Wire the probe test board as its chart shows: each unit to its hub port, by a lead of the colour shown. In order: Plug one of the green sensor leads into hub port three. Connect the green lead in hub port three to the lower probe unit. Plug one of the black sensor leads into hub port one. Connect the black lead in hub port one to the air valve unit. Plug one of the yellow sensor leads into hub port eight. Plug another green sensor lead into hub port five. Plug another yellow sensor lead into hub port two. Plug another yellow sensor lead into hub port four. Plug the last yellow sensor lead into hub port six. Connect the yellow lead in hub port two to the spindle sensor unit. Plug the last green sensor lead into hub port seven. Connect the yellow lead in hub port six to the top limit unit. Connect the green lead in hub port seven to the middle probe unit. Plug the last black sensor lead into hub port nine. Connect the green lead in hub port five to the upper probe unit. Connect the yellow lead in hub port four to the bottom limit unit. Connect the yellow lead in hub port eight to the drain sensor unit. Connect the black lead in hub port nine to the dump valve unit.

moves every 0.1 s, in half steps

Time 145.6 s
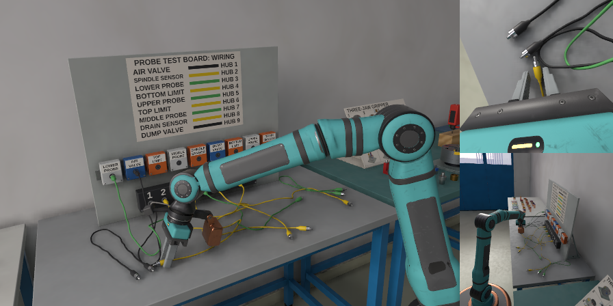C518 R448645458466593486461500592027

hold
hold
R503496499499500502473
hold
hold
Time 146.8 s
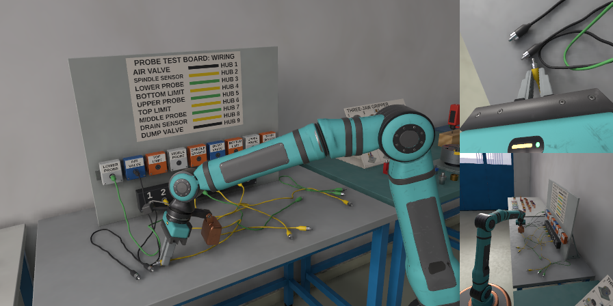C518 R447643458465593485461500592013

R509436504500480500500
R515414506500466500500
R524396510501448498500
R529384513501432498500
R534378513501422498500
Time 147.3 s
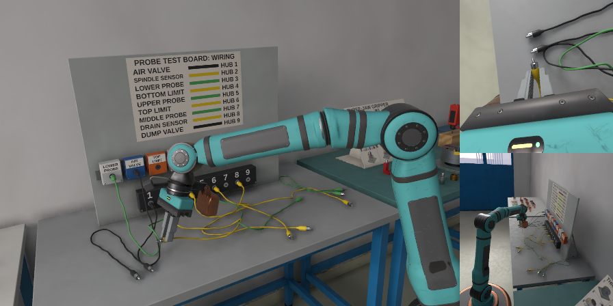C518 R450626460471593477438500578014

R538378516501416498500
R539382518500414500500
R541392518500412500500
R540414520500414500500
R540438521502414499500
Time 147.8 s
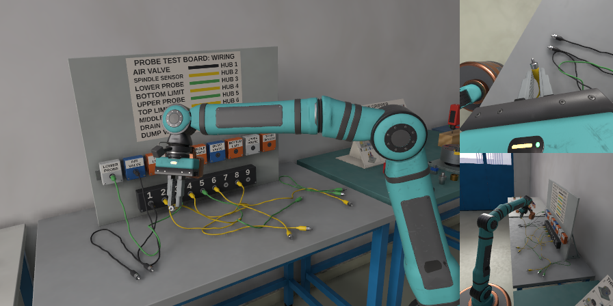C518 R459602464491593465402499521012

R540464521501414497500
R541482523502412498500
R541492524502412498500
R540494525502414500500
R539496529502414500500
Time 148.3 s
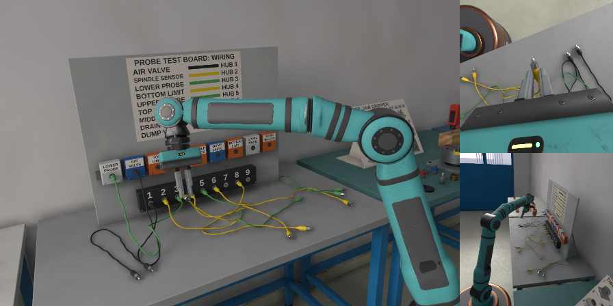C518 R467599469514594469409499459012

R536496530500414500500
R534496535500414500500
R531496540501414498500
R527496548503414500500
R525496552503414500500
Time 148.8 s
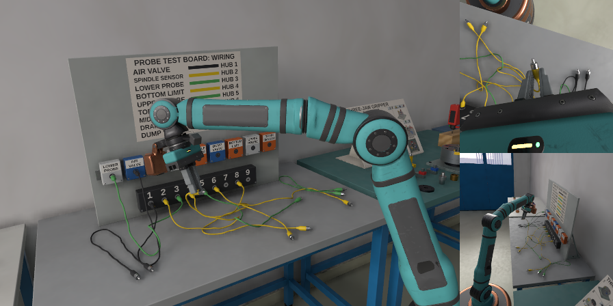C518 R473598477529594483451500413012

R523496555501414502500
R520494557500414500500
R519494559500412500500
R519496559502412498500
R519496558502414498500
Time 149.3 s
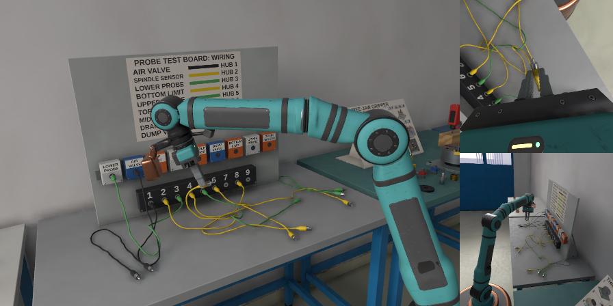C518 R476598488533594502506500400012

R518496557502414498500
R517494558502414498500
R514494558502414499500
R513494558501414498500
R513496557501414498500
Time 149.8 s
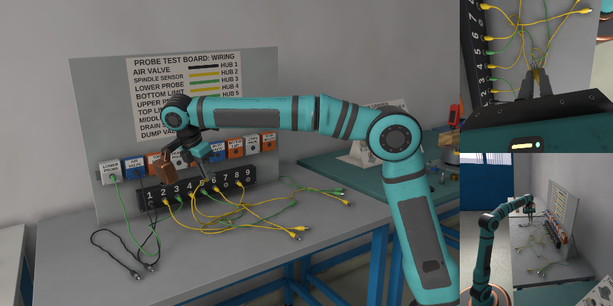C518 R479598500527594522564500423012

R512494556503412500500
R511494554503412500500
R511494554503414500500
R509496557502414499500
R504496568502414499500
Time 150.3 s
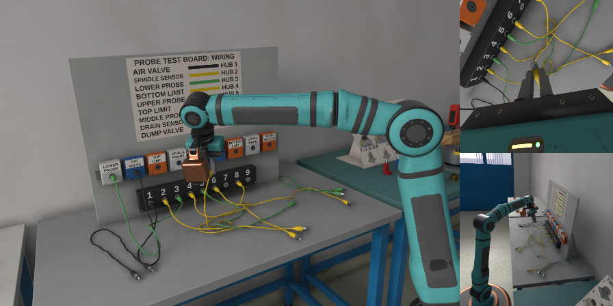C518 R481598513507593536598500482012

R496494578502414501500
R485496595502418502500
R477496606502426502500
R470504605502438500500
R470508596502454500500
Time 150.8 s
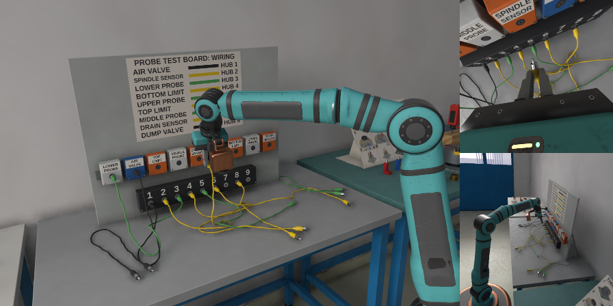C518 R477598533487593534593500536012

R476510574502472501500
R483510554502486501500
R489506530502494501500
R495502515
hold
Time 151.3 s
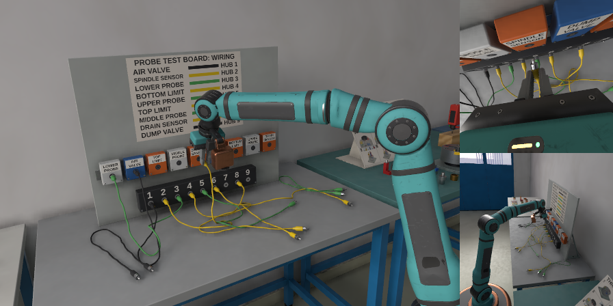C518 R473600542483593534589500545012

hold
hold
R497498505
R494498513
R490498522
R487498527
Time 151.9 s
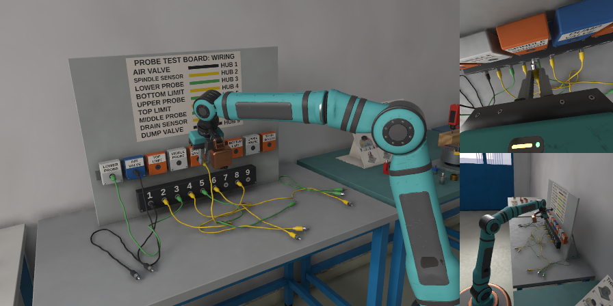C518 R472600544483593534589500545012

R487498527
R491498524
R493498519
R496496514
hold
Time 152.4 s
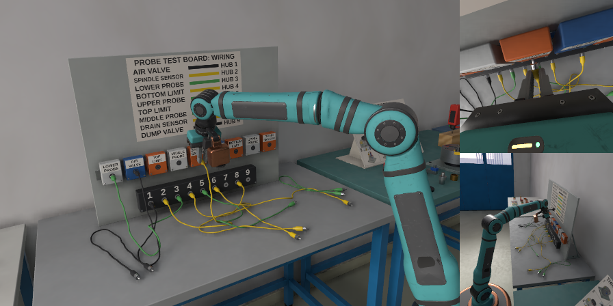C518 R470600547484593533589500545012

hold
R494498513
hold
hold
hold
